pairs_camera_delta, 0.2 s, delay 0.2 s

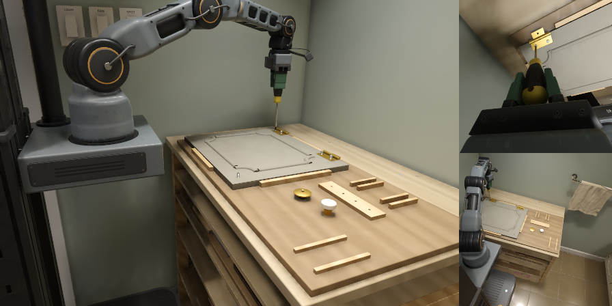R 169 -240 1165, -2 94 33, 17 33 -93, 33. Base. Camera 362, 1 -94 -33

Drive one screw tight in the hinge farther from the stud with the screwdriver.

position x=+0 y=+2 z=+2 rotation rx=-0.6 ry=+24.5 rz=+8.7 grip=-32 | base forward=+0 left=+0 turn_left=+0.0
